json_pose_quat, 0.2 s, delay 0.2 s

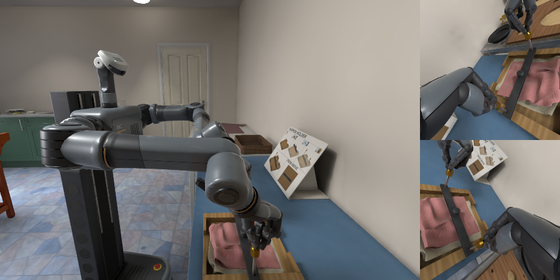R 681 -392 153, 4 0 -100, 69 72 3, 0, tips 17 41 123, 24 52 125, 6 49 124, -13 41 63. L 622 -136 151, 3 -2 -100, -92 39 -3, 0, tips 16 -38 124, 23 -47 124, 6 -44 121, -13 -47 121. Base. Camera 645 -808 502, -18 95 -25, 98 18 0
{"right": {"position": [0.681, -0.392, 0.153], "rotation": [0.019, 0.374, 0.927, 0.008], "gripper": 0.000, "thumb": [0.017, 0.041, 0.123], "index": [0.024, 0.052, 0.125], "middle": [0.006, 0.049, 0.124], "ring": [-0.013, 0.041, 0.063]}, "left": {"position": [0.622, -0.136, 0.151], "rotation": [0.006, -0.554, 0.832, -0.014], "gripper": 0.000, "thumb": [0.016, -0.038, 0.124], "index": [0.023, -0.047, 0.124], "middle": [0.006, -0.044, 0.121], "ring": [-0.013, -0.047, 0.121]}, "base": [0.000, 0.000, 0.000]}

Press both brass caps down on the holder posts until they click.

{"right": {"position": [0.673, -0.403, 0.202], "rotation": [0.017, 0.373, 0.928, 0.008], "gripper": 0.039, "thumb": [0.017, 0.018, 0.124], "index": [0.026, 0.076, 0.125], "middle": [0.006, 0.076, 0.125], "ring": [-0.013, 0.040, 0.065]}, "left": {"position": [0.612, -0.132, 0.203], "rotation": [0.005, -0.554, 0.832, -0.012], "gripper": 0.042, "thumb": [0.017, -0.016, 0.124], "index": [0.026, -0.074, 0.126], "middle": [0.006, -0.077, 0.126], "ring": [-0.015, -0.073, 0.121]}, "base": [0.000, 0.000, -0.001]}
